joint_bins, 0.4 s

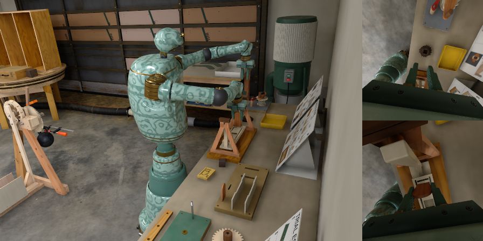R joints 84 0 -96 78 104 -84 32, 451 102 142, 7 19 -98, 95 -32 0, 40. L joints 95 60 -79 83 134 -127 -37, 500 411 305, 0 0 -100, 96 -28 0, 24. Torso joints 406. Base. Camera 438 -1552 872, -19 89 -41, 98 17 -7

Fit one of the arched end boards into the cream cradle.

126 119 129 117 129 127 120 70 128 128 128 128 128 128 127 55 128 128 128 128
